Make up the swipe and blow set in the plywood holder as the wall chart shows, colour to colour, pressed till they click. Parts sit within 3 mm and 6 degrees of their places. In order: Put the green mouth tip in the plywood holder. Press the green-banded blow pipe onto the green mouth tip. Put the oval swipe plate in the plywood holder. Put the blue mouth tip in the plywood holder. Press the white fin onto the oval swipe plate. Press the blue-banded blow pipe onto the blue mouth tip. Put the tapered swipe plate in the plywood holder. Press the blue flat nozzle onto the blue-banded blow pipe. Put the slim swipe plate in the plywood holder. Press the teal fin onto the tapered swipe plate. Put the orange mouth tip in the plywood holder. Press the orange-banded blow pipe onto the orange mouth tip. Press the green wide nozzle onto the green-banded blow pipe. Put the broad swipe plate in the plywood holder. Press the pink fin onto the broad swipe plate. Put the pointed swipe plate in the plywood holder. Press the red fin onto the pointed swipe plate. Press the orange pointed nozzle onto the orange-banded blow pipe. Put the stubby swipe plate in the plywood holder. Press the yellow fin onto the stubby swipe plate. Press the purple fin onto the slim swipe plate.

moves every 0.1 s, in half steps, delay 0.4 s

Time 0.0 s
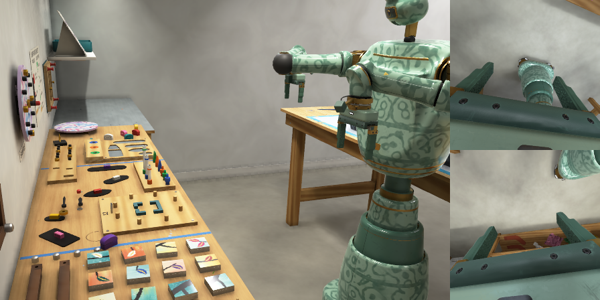C516 R590581763499600501540501408110e565531694 L598582540501600501460500592110e663537508

hold
R502498500
R504494504502500498500
R509488513507500495500
R512482521509500491500e501520506 L502498500
R515472528513502489500e501530506
R519464532517502486500e503534508
R521454536522502482500e505542511
R521442538524502476500e507546513
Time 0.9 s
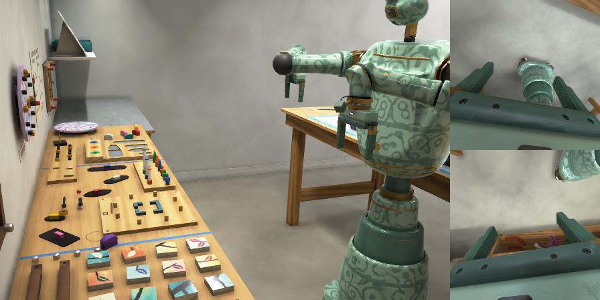C516 R590579764501600503540502408110e565531694 L598582540501600501460500592110e663537508

R519432538529500473500e509550513
R515422536533500471500e513556515
R507414529537500467500e516562518
R496406520542500464500e522566520
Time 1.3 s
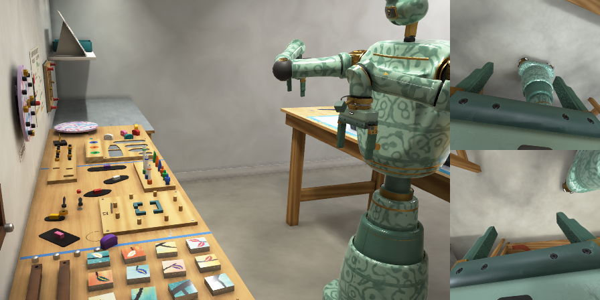C516 R594572771512598515539509408110e566539696 L598582540501600501460500592110e663537508

R485402509546500460500e528570523
R472400493548498458500e534572527
R456406478552496457500e539574530
R441416460557494453500e547576531
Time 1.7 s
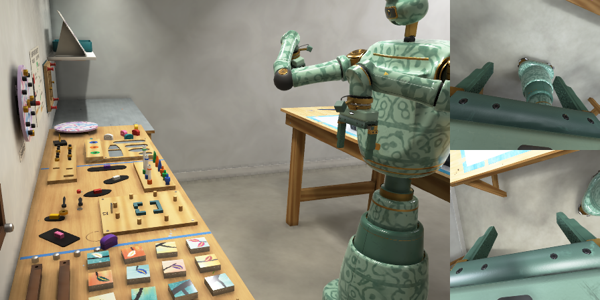C516 R597557777530589534542520411110e568550699 L598581540501600501460500592110e663537508

R427432441561492451500e555574535
R417454424563490450500e563572540
R420472410569490448500e568566549
R439472400583494452500e574552565
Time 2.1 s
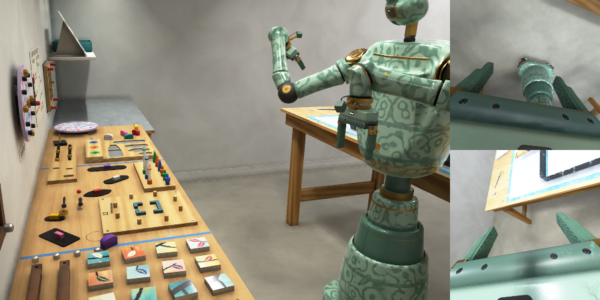C516 R592536777552560560551535421110e575565705 L598582540501600501460500592110e663537508

R469454385606502460500e578526592
R494438349635508471500e575494616
R514446306652514484500e559464618
R534476290647526500500
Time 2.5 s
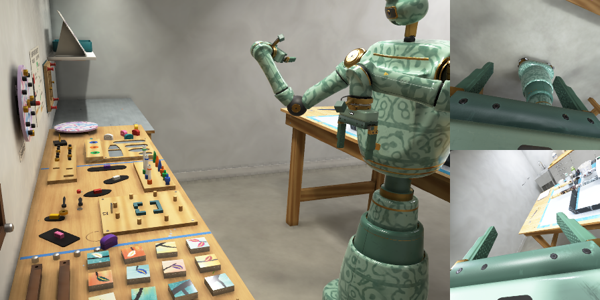C516 R574523760560497580573545448110e588580713 L598582540501600501460500592110e663537508

R552504312625540522500
R561524347601548542500e511452549
R558542379587552556500e508456541
R539558401578554564500e510456539
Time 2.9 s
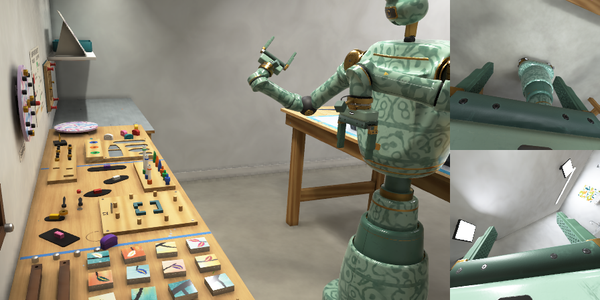C516 R571513728554424536583556493110e603580735 L599581540501600501460500592110e663537508

R515572421574556567500e511454537
R487580443572556569500e511452535
R461580464568554571500e509452531
R439572484562552570500e506452527
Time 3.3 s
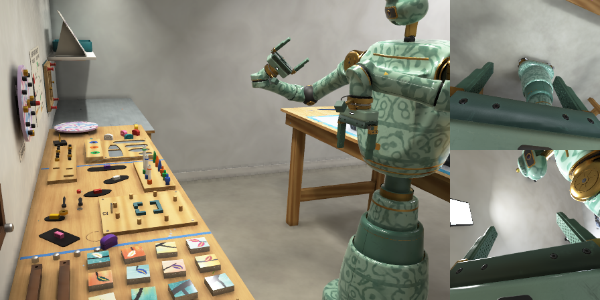C516 R582517694570443457568571518110e606570747 L598582540501600501460500592110e663537508

R423560505558550568500e506452525
R415546524556546564500e506454523
R418538540557540556500
R429542550560534542500
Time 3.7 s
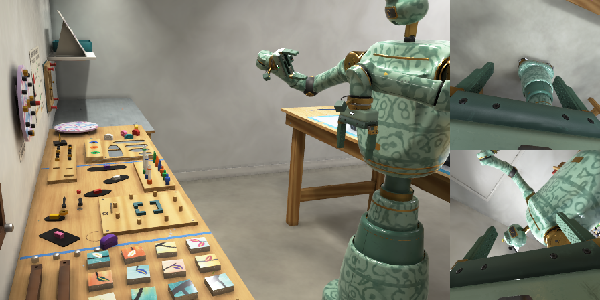C516 R582532681560502420543583535110e608561754 L598582540501600501460500592110e663537508

R448556557562528524500
R472568558562522506500
R493570554557518493500
R503564551549516489500e499458506
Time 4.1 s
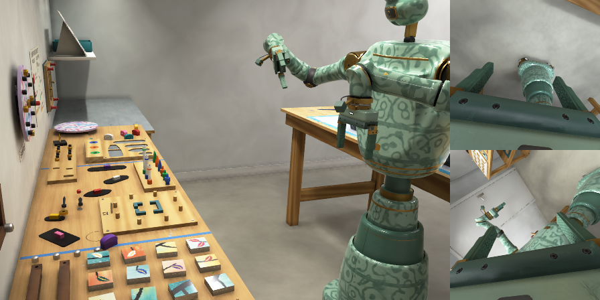C516 R563545685510563423517575563110e610551759 L598582540501600501460500592110e663537508

R506554545543512490500
R506542539539510492500
R505534533533508493500
R505526529529506495500
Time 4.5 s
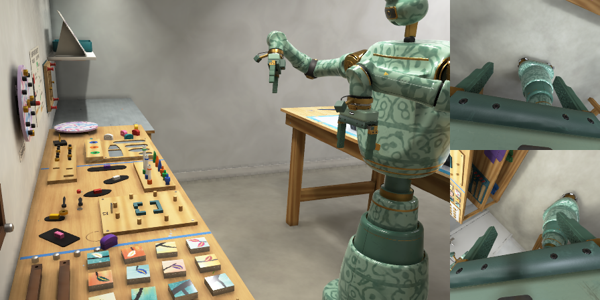C516 R556557695494588453523547585110e610541761 L598582540501600501460500592110e663537508

R504520522522504496500
R504514516516504498500
R503510510512502499500
R501504506
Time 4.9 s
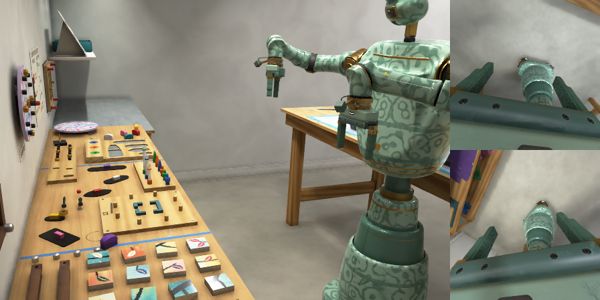C516 R557569705498599485534515593110e609535761 L598582540501600501460500592110e663537508

R500500502502500500500
hold
hold
L500482500
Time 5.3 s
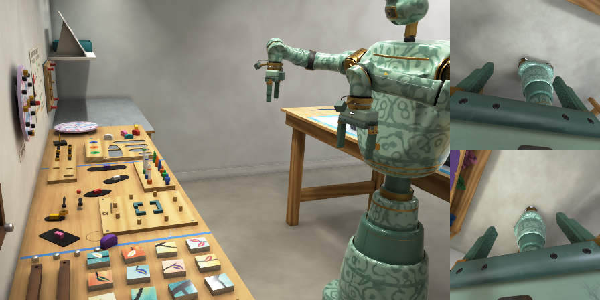C516 R558573709500600499536501593110e608532761 L598582540501600501460500592110e663537508

L500466500
L502458500
L502460500498500502500
L500476500
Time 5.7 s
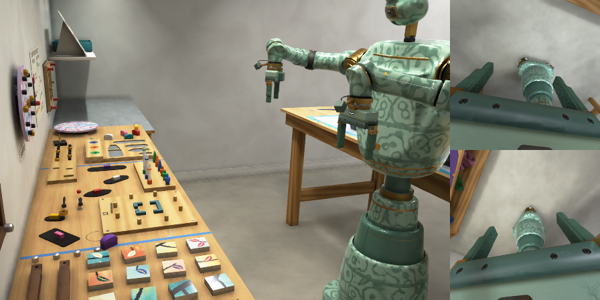C516 R558573709500600500537500593110e607531761 L598582540501600501460500592110e663537508

L500492500
hold
hold
R502500502
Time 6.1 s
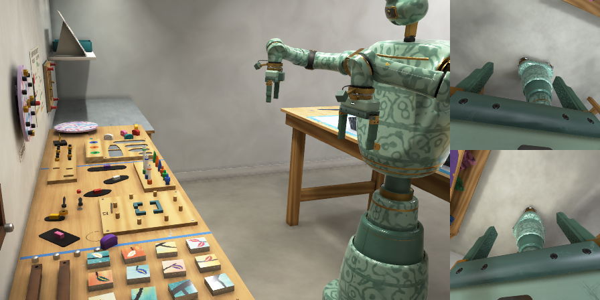C516 R558573709500600500536500593110e607531761 L598574540500600500460500592110e662532508

R502506500e500504500 L502506500e500500498
R500518500500500498500e496518498 L500518500e500502496
R500530500e494538497 L500530500e499510494
R498540500e494556497 L498540500500500498500e499522494
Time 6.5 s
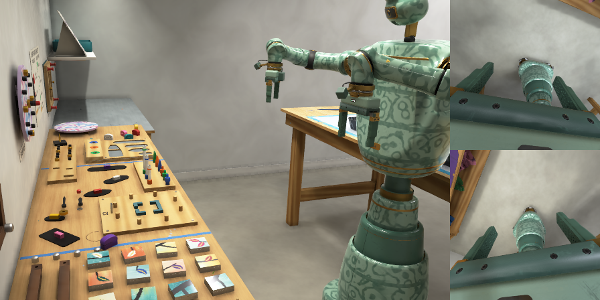C516 R558573709500600500536500593110e607531761 L598573540500600500460500592110e662531508

R500550498e496564498 L500550500e497530494
R500554498e496566498 L500554500e499536492
R502552500e496566498 L502552500e499538492
R500548500e496564498 L500548500e497538492
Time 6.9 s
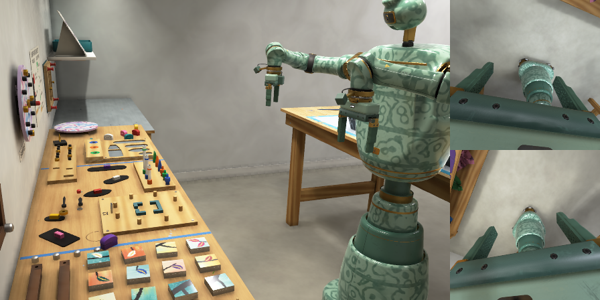C516 R557578709501600500537500593110e607536761 L598578540500600500460500591110e662532507

R500544500e496560496 L500544500e497538492
R500538500e496554496 L500538500502500500500e497534492
R502538500e496552498 L502538500e497534492
R502544500e496556498 L502544500e495538491
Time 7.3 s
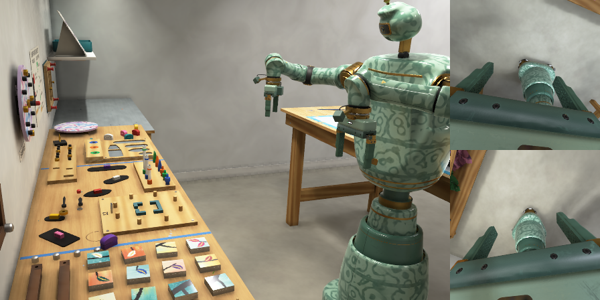C516 R557588709501600500536500593110e606550760 L598588540501600500460501592110e662540506

R500546502e496558496 L500546500e495540491
R500542500e496556496 L500540500e495538491
R502538500e496552496 L502538500e495536491
R502538500e496550498 L502540500e495536491
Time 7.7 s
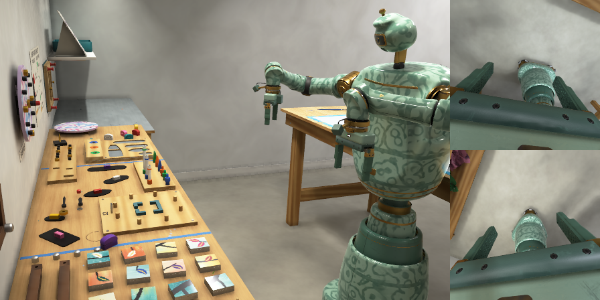C516 R557599709500600500536500593110e606562760 L598599540501600500460500592110e661547504

R502542502e498552498 L502540500e493538491
R502538502e498550498 L502536502e495536491
R502526500e496542498 L502526502e495528491
R502514500e498524500 L502514500
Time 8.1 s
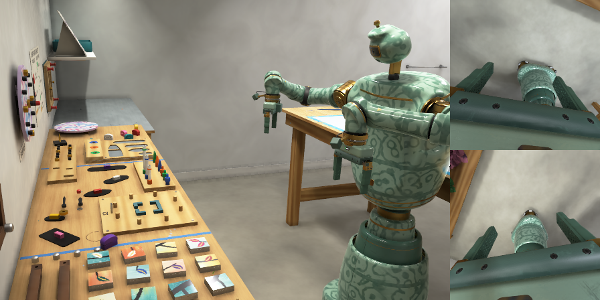C516 R557608709500600500536500593110e605575759 L598608540500600500460500592110e660556502

R502504500 L502502500498500502500
hold
L502500500500500500500
hold
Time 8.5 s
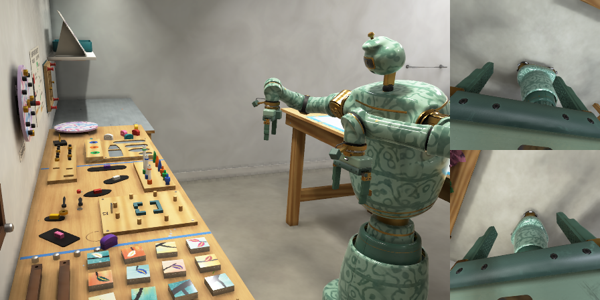C516 R557615709500600500536500593110e605585758 L598615540500600501460500592110e659563500

L500502500
hold
B501499500
B503498500
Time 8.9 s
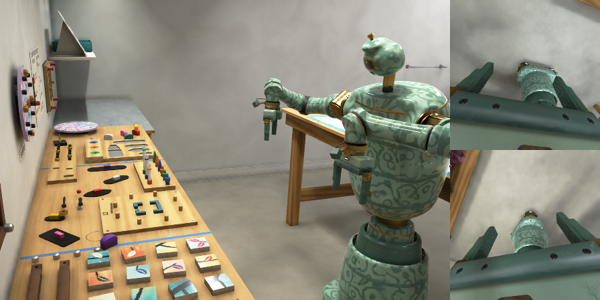C516 R558615709500600500536500593110e605586758 L598615540500600500460500592110e659564500

B504498500
B506497500
B507496500
B509495500
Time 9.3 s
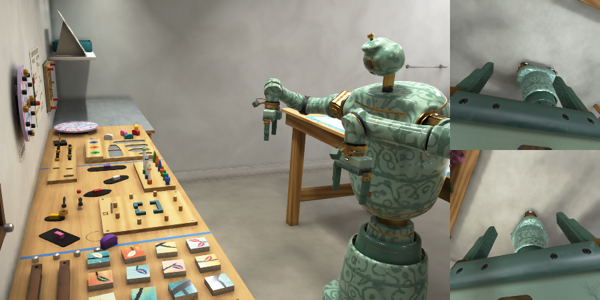C516 R557615709500600500536500593110e605586758 L598615540500600500460500592110e659564500

B510494500
B511493500
B513492500
B515491500
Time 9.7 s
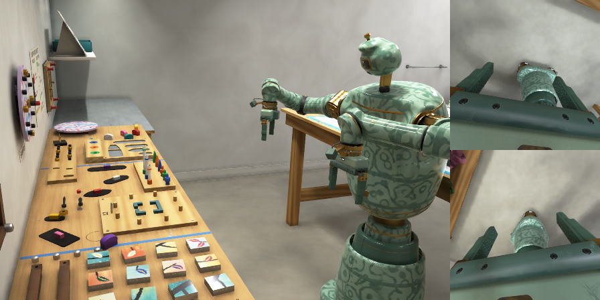C516 R554615710501600500536500593110e602586759 L595615540500600500460500592110e656564500

B516491500
B517490500
B518489500
B519488500
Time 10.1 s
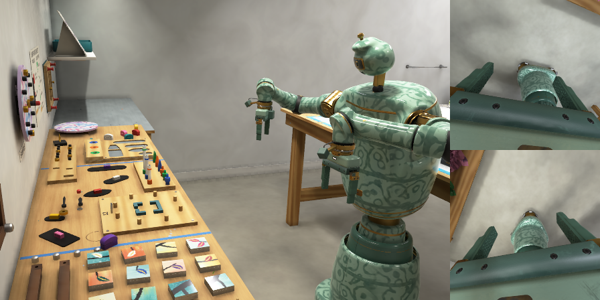C516 R548615711500600500536500593110e596586759 L589615541500600500460500592110e650564501

R500500502 B520488500
B522487500
B523487500
B524486500
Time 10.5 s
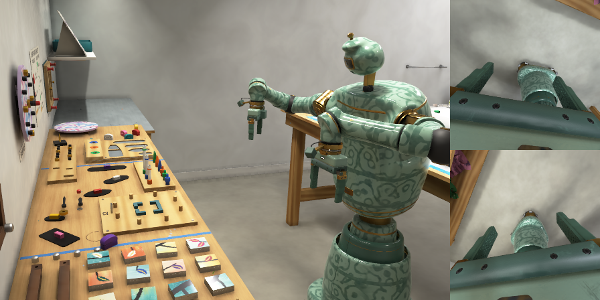C516 R539615712501600500536500593110e588586760 L580615542500600500460500592110e642564502

B525485500
B525485500
B526484500
B527484500
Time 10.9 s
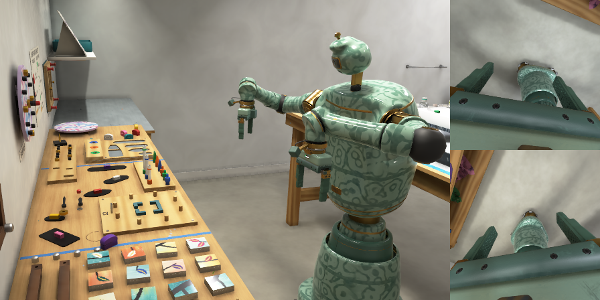C516 R528615713501600500536500593110e577586762 L569615543500600500460500592110e631564503

B528484500
B528483500
B529482500
B529483500
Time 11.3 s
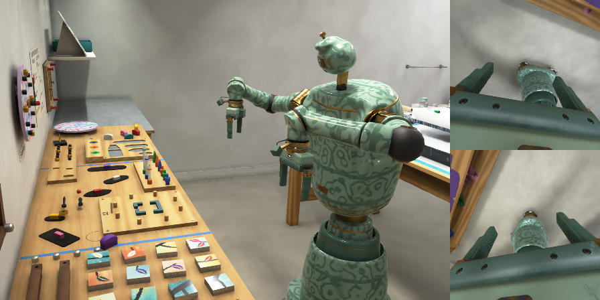C516 R516615715501600500536500593110e564586763 L556615545500600500460500592110e618564505

B529483500
B530482500
B530482500
B530482500
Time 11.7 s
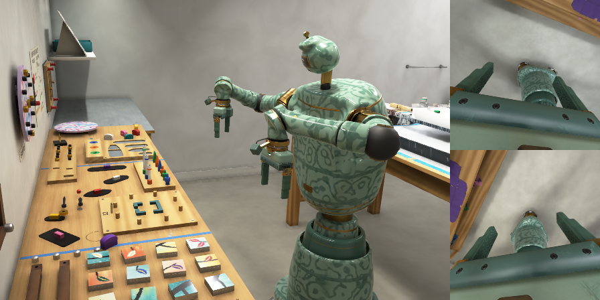C516 R501615717501600500536500593110e550586765 L542615547500600500460500592110e604564507

B530482500
B530482500
B530482500
B530482500
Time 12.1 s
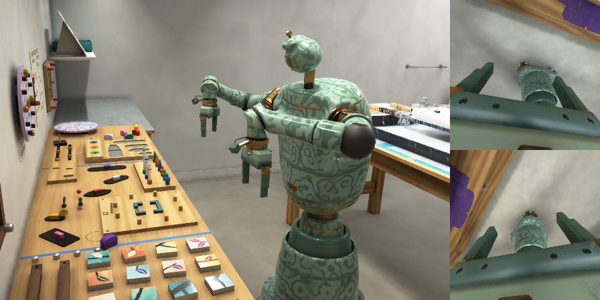C516 R486615719501600500536500593110e535586767 L527615549500600500460500592110e589564509

B530482500
B529483500
B529483500
B528483500
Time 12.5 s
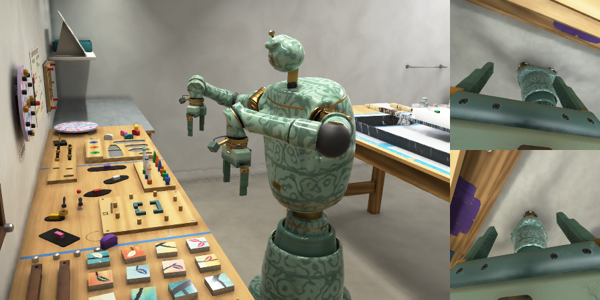C516 R471615720501600500536500593110e520586769 L512615551500600500460500592110e574564511

B528483500
B527484500
B527484500
B526485500
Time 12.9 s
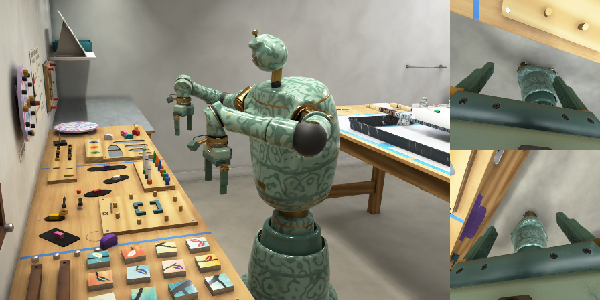C516 R456615722501600500536500593110e505586771 L497615553500600500460500592110e559564512

B525485500
B524486500
B523486500
B521487500
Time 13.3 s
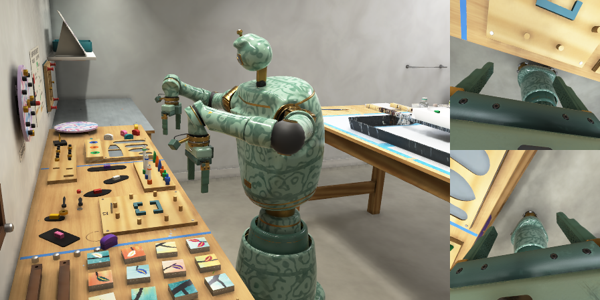C516 R443615724501600500536500593110e492586773 L484615554500600500460500592110e546564514

B520488500
B520489500
B519489500
B517489500
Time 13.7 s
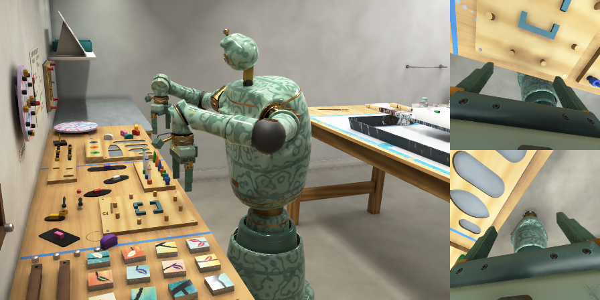C516 R432615725501600500536500593110e479586774 L473615556500600500460500592110e534564516

B516490500
R502498500500500502500 B515491500
B513492500
B512493500
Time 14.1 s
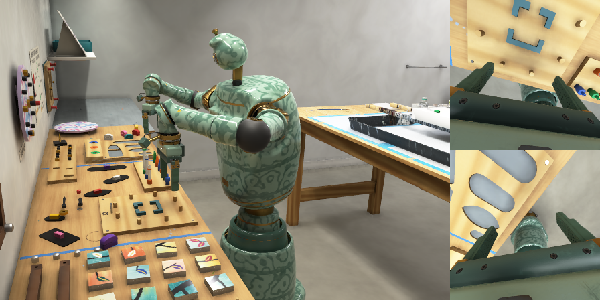C516 R421615726501600500536500593110e469586775 L462615557500600500460500592110e524564517

B510494500
B509495499
B508496500
B506497500
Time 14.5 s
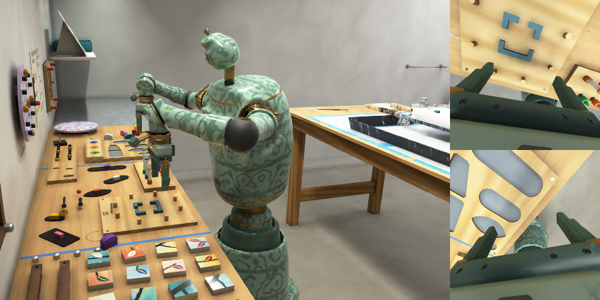C516 R414615727500600500536500593110e462586776 L455615558500600500460500592110e516564518

R502500500 B504497500
B503498500
hold
hold
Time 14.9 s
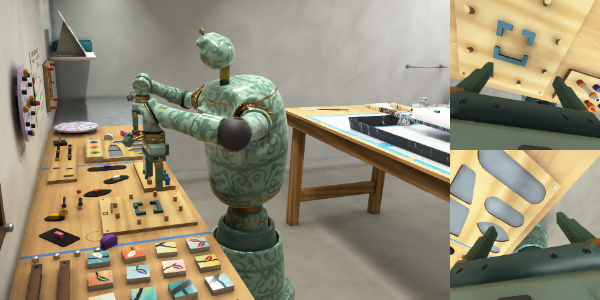C516 R410615728500600500536500593110e458586777 L451615558500600500460500592110e511564518

hold
hold
hold
hold
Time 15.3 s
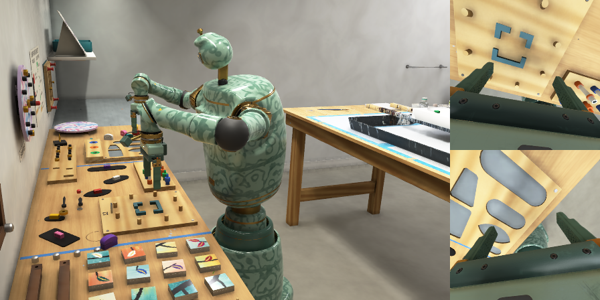C516 R409615728500600500536500593110e456586777 L449615559500600500460500592110e510564519

E501504
E508522
E518548
E525568
E525569
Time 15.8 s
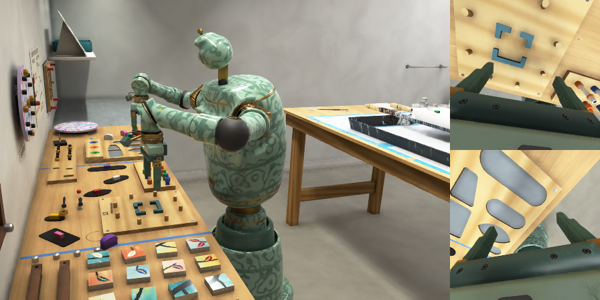C516 R409615728500600500536500593110e456586777 L449615559500600500460500592110e510564519

E517548
hold
hold
hold
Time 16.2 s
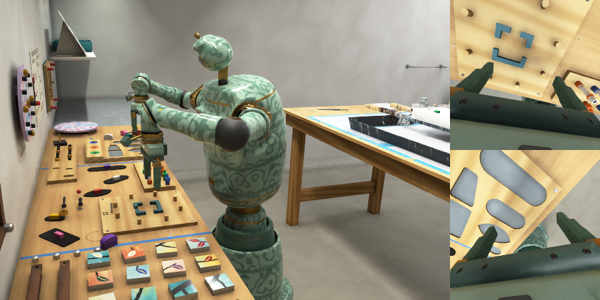C516 R409615728500600500536500593110e456586777 L449615559500600500460500592110e510564519

hold
hold
hold
hold
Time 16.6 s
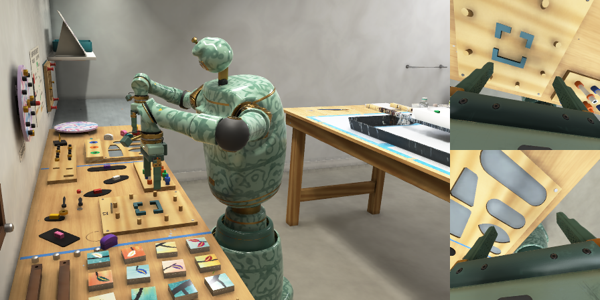C516 R409615728500600500536500593110e456586777 L449615559500600500460500592110e510564519

Re495510495
Re493522492
Re493526492
Re492524490
Re492522490
hold
R503498486500500500460e486508491
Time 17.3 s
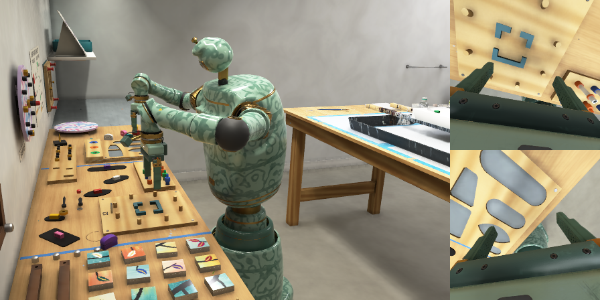C516 R409615728500600500536500593110e455589776 L449615559500600500460500592110e510564519

R502492460500500500460e470494489
R502488441500502500460e456476486
R504486442500502500462e459472489
R505488448e464470488
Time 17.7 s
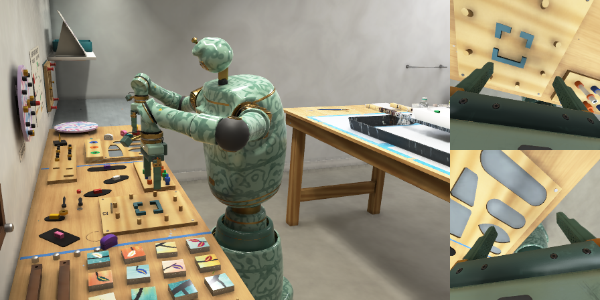C516 R409615728500600500536500593110e454593775 L449615559500600500460500592110e510564519

R507488450e466468489
R507490450498502500500e465472484
R507488446496504499500e459490473
R509486437496504501500
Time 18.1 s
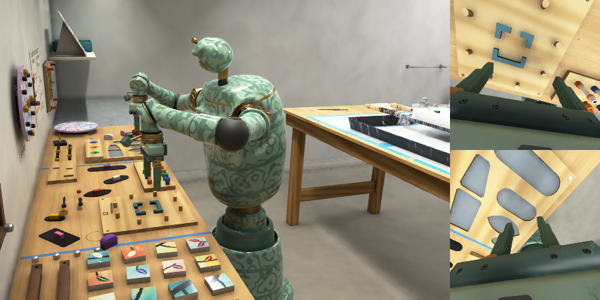C516 R409614720500600501537499593044e446589772 L449615558500600500460500592110e510564519

R511486429498504502500
R512486427500504500500
R517482412500504500500e426498425
R525478391498506500500e417486402
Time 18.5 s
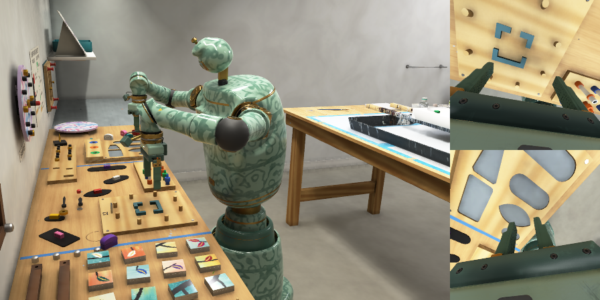C516 R411611708500600500539499592032e438584768 L449615559500600500460500592110e510564519

R532478378498508500500e418478386
R537480375498510500500e429474374
R543480376498510500500e444470371
R549482377498508500500e456466370
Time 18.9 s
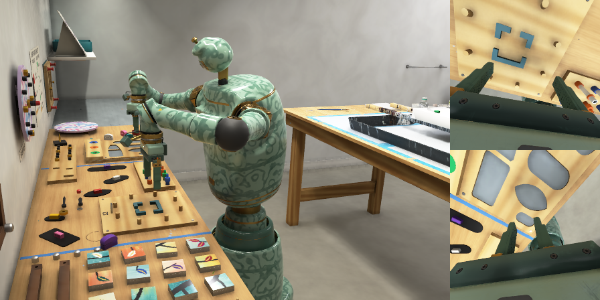C516 R413609691500600500542500591032e423586755 L449615559500600500460500592110e510564519

R553484378496508499500e470464371
R556488379497510497500e484462372
R560492382497510497500e499464373
R565496385496508499500e510470375
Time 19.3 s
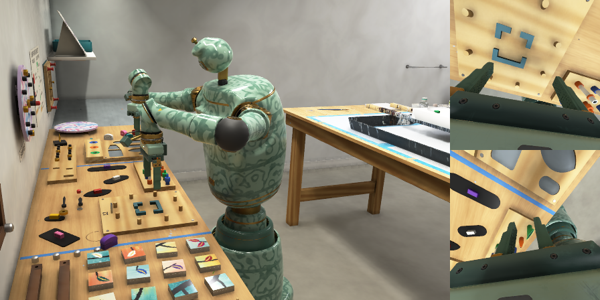C516 R421604665499600501548499587032e408580728 L449615559500600500460500592110e510564519

R569502386496506499500e520486376
R573510389497506497500
R569530398497506497500
R564554413497504497500
